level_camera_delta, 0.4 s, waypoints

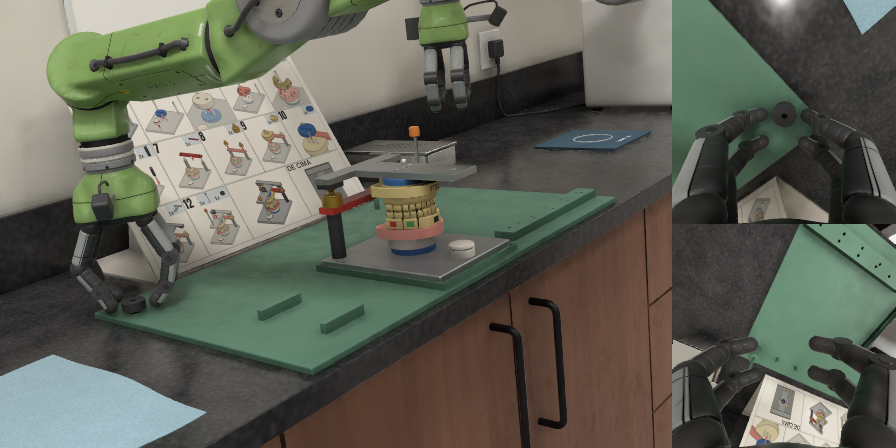R 146 182 1297, 0 100 0, -20 0 -98, 51, tips 19 -34 133, 18 33 133, -18 34 133, -18 -33 133. L -273 304 970, 0 100 0, -100 0 -6, 35, tips 18 26 146, 18 -26 146, -18 -26 146, -18 26 146. Base. Camera 327, -3 25 97, 99 13 0

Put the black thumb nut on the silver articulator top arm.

R500500500500498500501t500500500i500500499m500500500r500501499 L500500500500500500491t500496500i500504500m500506500r500496500 B500500500
